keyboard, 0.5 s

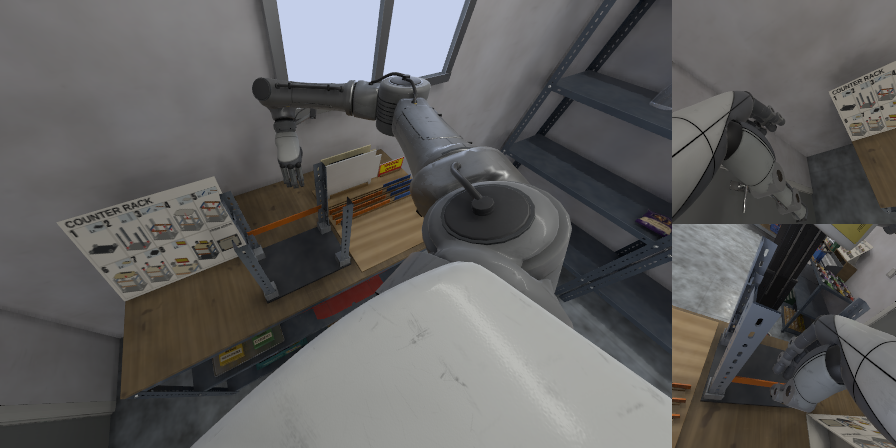R -119 498 549, 4 100 -2, 9 -2 -100, 13, tips 16 36 134, 24 65 136, 7 65 136, -11 66 131. L -649 157 -11, 0 100 0, 67 0 -74, 104, tips 9 10 133, 25 -112 135, 7 -113 135, -11 -113 131. Base. Head -42 53. Camera 1591, 0 80 60, 100 0 0

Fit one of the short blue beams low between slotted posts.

R> d46 r23 w56 i1 e20 x1
